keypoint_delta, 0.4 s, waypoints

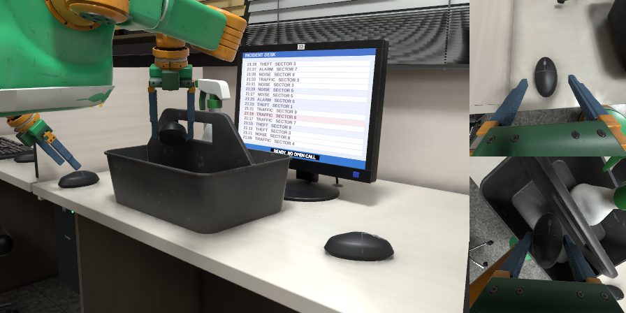R -127 131 981, -3 98 19, 100 2 6, 60. L -425 234 1197, 45 77 44, 70 0 -71, 80. Camera 299, 0 18 98, 100 1 0

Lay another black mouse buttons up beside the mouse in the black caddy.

R501568500506500502495498503 L512540522501500495505501499
